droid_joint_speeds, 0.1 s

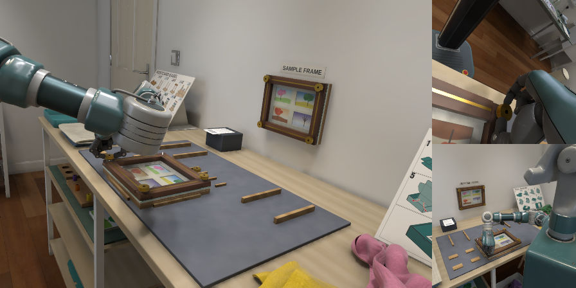R joints 59 54 -64 100 110 -90 -101, 435 -155 855, 11 13 -99, -76 65 0, 11, tips 17 28 107, 18 64 108, 6 44 65, -10 42 58, -22 41 53. Torso joints 642. Base. Camera -231 -837 1188, 86 43 -27, 47 -88 10

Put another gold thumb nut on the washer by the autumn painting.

[-0.01, 0.00, 0.00, -0.01, -0.01, 0.01, -0.01, 0.86, 0.000, -0.044, 0.012, -0.007, 0.058, 0.016, 0.000, 0.000, 0.000, 0.000, 0.000, 0.000, 0.000, 0.000, 0.000, 0.001, 0.000, 0.000, 0.00]
